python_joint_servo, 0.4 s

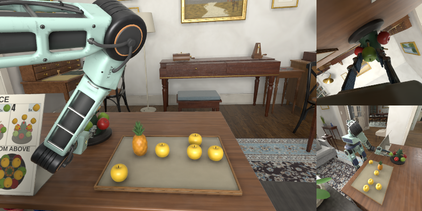R joints 41 83 29 125 -34 -80 -24, 575 33 94, 96 20 -19, -15 95 27, 50. Torso joints 423. Base. Camera -77 -361 417, 93 14 -33, 14 -99 -5
arm.servo_j([0.724, 1.441, 0.510, 2.187, -0.601, -1.390, -0.413])
arm.gripper.move(0.050)
torso.move(0.423)
base.move(0.000, 0.000, 0.000)

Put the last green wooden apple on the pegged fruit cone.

arm.servo_j([0.706, 1.455, 0.520, 2.164, -0.586, -1.384, -0.416])
arm.gripper.move(0.043)
